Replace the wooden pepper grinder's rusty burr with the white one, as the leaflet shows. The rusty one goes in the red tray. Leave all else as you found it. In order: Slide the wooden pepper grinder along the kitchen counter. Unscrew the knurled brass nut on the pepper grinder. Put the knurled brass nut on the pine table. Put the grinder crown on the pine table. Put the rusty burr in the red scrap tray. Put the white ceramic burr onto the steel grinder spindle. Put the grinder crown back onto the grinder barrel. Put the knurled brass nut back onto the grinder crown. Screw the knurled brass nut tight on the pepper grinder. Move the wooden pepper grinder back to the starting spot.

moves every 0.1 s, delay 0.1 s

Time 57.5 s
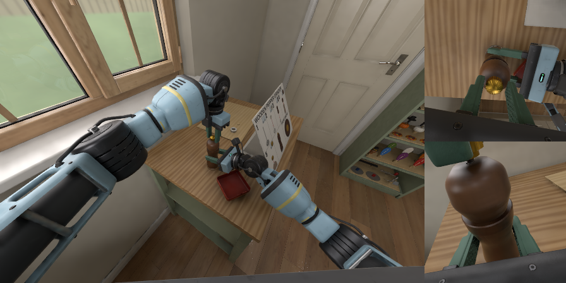C543 R497621358425534556560500580046e584610266 L500594355500600500572500431032e449550298

hold
L501500500
L501500500500497500500
L501500500500478500500
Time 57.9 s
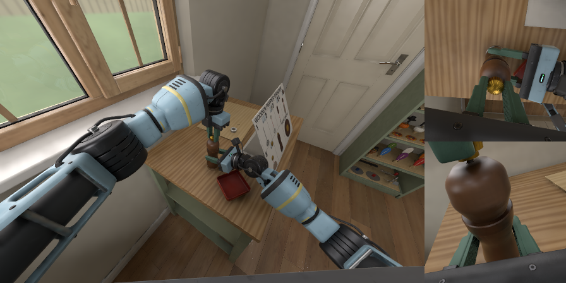C543 R497621358425534556560500580046e584610266 L499594355500600500573500431023e449550298

L500500500501458500500
L500499500501449500500
L500499500501447500500
L500499500501447500500
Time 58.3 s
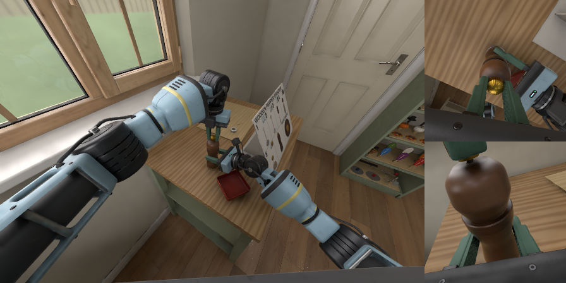C543 R497621358425534556560500580046e584610266 L500594355500600500597500477023e449551298

L500498500501447501500
L500498500500447501500
L501498500500447501500
L500498499501447501500
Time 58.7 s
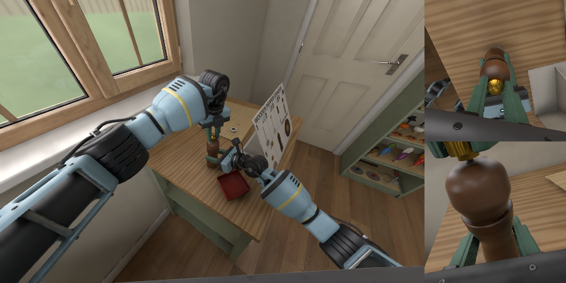C543 R497621358425534556560500580046e584610265 L500594355500600500584500555023e449552298

L500497499501447501500e503505499
L499497500500446500500
L500497500500447500500
L500498499500447500500
